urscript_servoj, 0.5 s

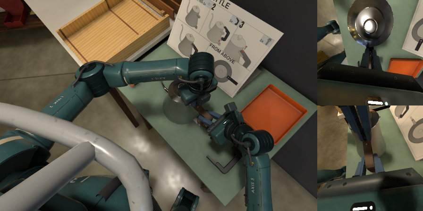R joints 9 23 -16 115 -121 73 -38, 437 -80 122, 32 72 -61, 92 -40 0, 22. L joints 70 6 -74 81 -112 101 125, 459 -32 158, 0 1 -100, 81 -59 -1, 8. Torso joints 405. Base. Camera 181 -96 782, 32 26 -91, 42 -90 -11
servoj([0.1571, 0.3955, -0.2780, 2.0020, -2.1050, 1.2797, -0.6676]) # right
rq_move(205) # right
servoj([1.2299, 0.0991, -1.2927, 1.4152, -1.9480, 1.7544, 2.1772]) # left
rq_move(237) # left
set_torso([0.405])
set_base([0.000, 0.000, 0.0000])

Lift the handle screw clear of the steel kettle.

servoj([0.1573, 0.3956, -0.2784, 2.0023, -2.1058, 1.2802, -0.6670]) # right
rq_move(255) # right
servoj([1.2409, 0.1013, -1.2839, 1.4228, -1.9375, 1.7681, 2.1809]) # left
rq_move(255) # left
set_base([0.000, 0.000, 0.0001])
